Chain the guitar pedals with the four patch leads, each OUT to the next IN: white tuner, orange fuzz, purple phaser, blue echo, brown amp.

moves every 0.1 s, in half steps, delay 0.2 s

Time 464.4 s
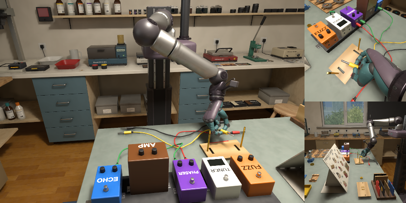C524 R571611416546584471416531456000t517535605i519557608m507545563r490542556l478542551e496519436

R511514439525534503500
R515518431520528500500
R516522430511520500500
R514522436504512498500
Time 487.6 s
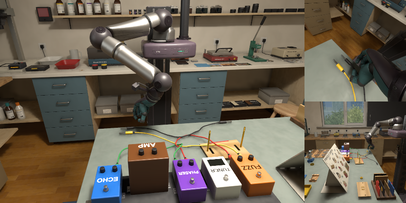C524 R481614448477594476454512588012t517528606i517566608m507543574r490540566l479539560e444526472

hold
hold
R500504496
hold
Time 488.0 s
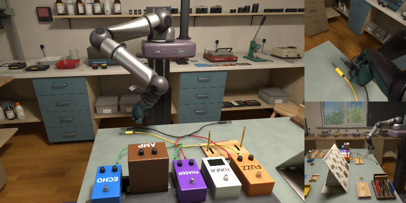C524 R479617450477595478457510590012t517528606i517566608m507543574r490540566l479539560e443528474

hold
R494508496500506500500
R488514496500510500500
R480522498500516500500
R476528499501520502500
R478532498499518503500
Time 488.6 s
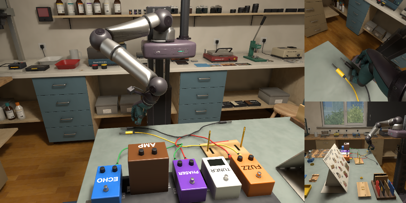C524 R478618450476595479460511591012t517528606i517566608m507543574r490540566l479539560e443528474

R486534497500512500500
R492534497500506500500
R498530496
R498522496e482500529
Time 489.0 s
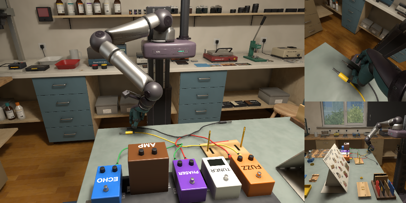C524 R475622450474595481469511595012t517528606i517566608m507543574r490540566l479539560e443530476

hold
hold
R500504496
Rt501500500
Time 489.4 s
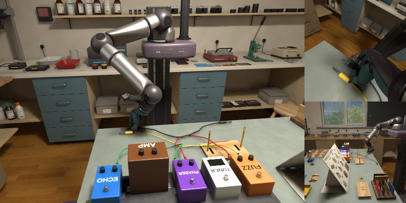C524 R475625450473595481470511595012t517528606i517566608m507543574r490540566l479539560e443533476

hold
hold
hold
hold
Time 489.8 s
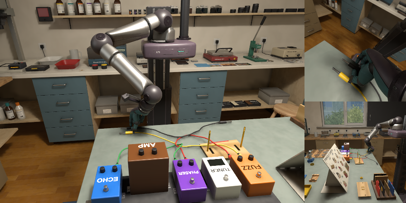C524 R475625450473595481470511595012t518528606i517566608m507543574r490540566l479539560e443533476

Rt500505500i501495500
hold
Ri501495500
Ri500495500
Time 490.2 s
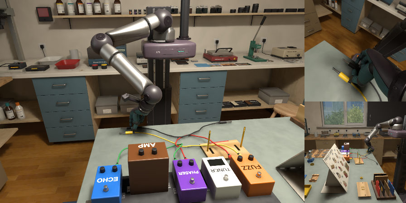C524 R475625450473595481470510595009t518530606i518564608m507543574r490540566l479539560e443533476

Ri500495500
Rt499497500i500495500
Rt500504497i501495497l500500499
Rt502515492i503487491m500500498r500500497l500500498
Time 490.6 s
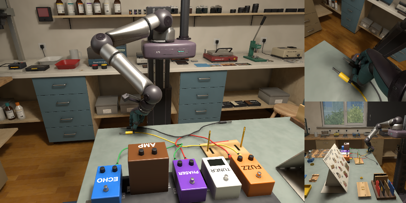C524 R475625450473595481470510595004t518531607i518558608m507543574r490540566l479539560e443533476

Rt503524486i504481485m500500497l501500497
Rt504523486i505480485m500500497r500500497
Rt503525485i505478484m500500497r500500497l501501497
Rm500500497r500500497
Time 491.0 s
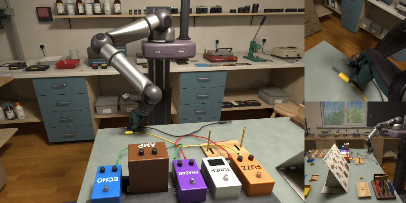C524 R475625450474595481470511595001t518534605i519557607m507543571r490540563l479539557e443533476

Rt504524485m500500497r500500497l500500498
Ri505477482m500500497r500500497l500500498
R500500496
R500484496500498500500m500500497r500501498l500501498
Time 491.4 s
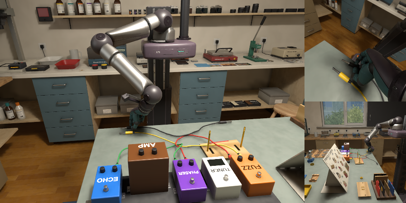C524 R475625450474595481470511595000t517535606i519557608m507543568r490540560l479539554e443533476

R500466494498494501500
R496448486494486500500
R494442474489478500500m500501498r499501499l500501499e466438534
R493446462484470502500e468438533
